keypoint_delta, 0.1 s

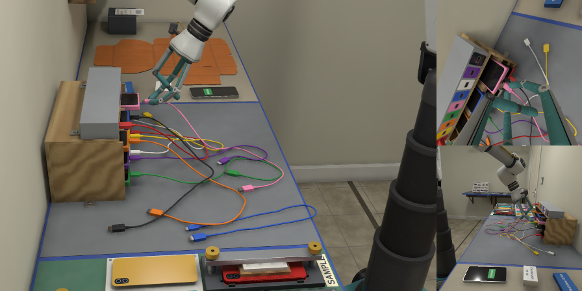R -139 619 1285, -53 84 -9, 83 54 11, 36, tips 0 53 154, 10 0 197, -11 0 197. Base. Camera 1596, 3 50 86, 100 -5 0

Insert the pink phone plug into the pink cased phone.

R496500500513509502488493498t500500500i484499495m515499495 B500500500
